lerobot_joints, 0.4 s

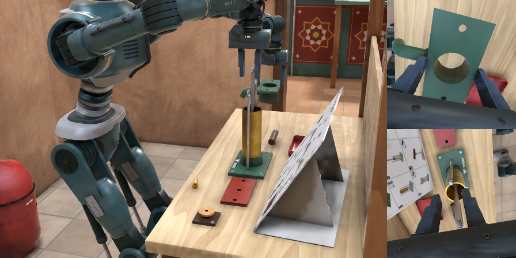R joints 111 19 -100 82 110 -90 -28, 491 -56 316, 0 0 -100, -100 1 0, 32. L joints 98 52 -105 90 96 -83 -53, 498 300 183, -3 0 -100, 100 -1 -3, 74. Torso joints 416. Base. Camera 743 -1390 681, -28 89 -37, 96 29 -3
{"right_j1.pos": 111.1, "right_j2.pos": 19.0, "right_j3.pos": -99.7, "right_j4.pos": 82.1, "right_j5.pos": 110.0, "right_j6.pos": -90.3, "right_j7.pos": -28.1, "right_grip.pos": 29, "left_j1.pos": 98.0, "left_j2.pos": 52.2, "left_j3.pos": -104.8, "left_j4.pos": 90.3, "left_j5.pos": 95.6, "left_j6.pos": -82.9, "left_j7.pos": -53.3, "left_grip.pos": 67, "t1.pos": 416.1, "forward.pos": 0.0, "left.pos": 0.0, "turn_left.pos": 0.0}

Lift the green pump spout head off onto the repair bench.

{"right_j1.pos": 112.4, "right_j2.pos": 11.9, "right_j3.pos": -97.8, "right_j4.pos": 75.6, "right_j5.pos": 111.8, "right_j6.pos": -92.4, "right_j7.pos": -26.9, "right_grip.pos": 29, "left_j1.pos": 89.3, "left_j2.pos": 52.1, "left_j3.pos": -108.5, "left_j4.pos": 84.5, "left_j5.pos": 92.4, "left_j6.pos": -73.3, "left_j7.pos": -58.3, "left_grip.pos": 57, "t1.pos": 416.0, "forward.pos": -0.1, "left.pos": 0.1, "turn_left.pos": 0.0}
